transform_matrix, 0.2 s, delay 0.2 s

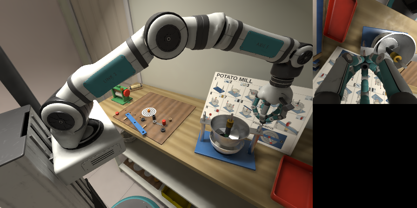R 683 -333 1245, 0 0 -100, 28 96 0, 16, tips 0 -16 146, 15 -5 146, 10 13 146, -10 13 146, -15 -5 145. Base. Camera 96 -456 1650, 44 70 -56, 81 -58 -10
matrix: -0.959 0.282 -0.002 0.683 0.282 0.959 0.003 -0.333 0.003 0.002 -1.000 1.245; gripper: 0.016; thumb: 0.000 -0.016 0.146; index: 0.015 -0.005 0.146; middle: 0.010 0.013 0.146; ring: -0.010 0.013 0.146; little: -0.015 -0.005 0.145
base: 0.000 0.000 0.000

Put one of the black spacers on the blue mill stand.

matrix: -0.959 0.282 -0.002 0.683 0.282 0.959 0.003 -0.333 0.003 0.003 -1.000 1.226; gripper: 0.001; thumb: 0.000 -0.006 0.140; index: 0.007 -0.001 0.141; middle: 0.004 0.004 0.141; ring: -0.003 0.003 0.139; little: -0.006 -0.003 0.140
